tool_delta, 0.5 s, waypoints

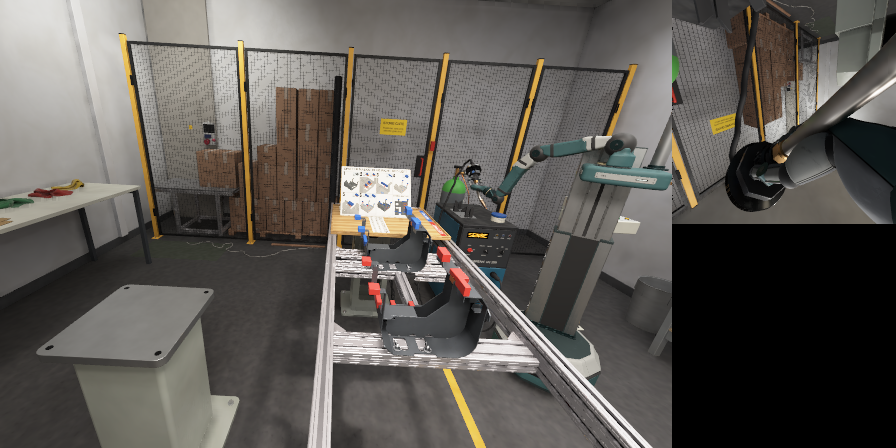R 1028 317 2030, 7 -65 76, -93 23 28, 34, tips 36 19 125, 24 72 129, 2 65 128. Base. Camera 517, 2 34 94, 100 -5 0

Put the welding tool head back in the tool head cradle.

R555552450479557516485t482534492i496469491m502484494 B500500500
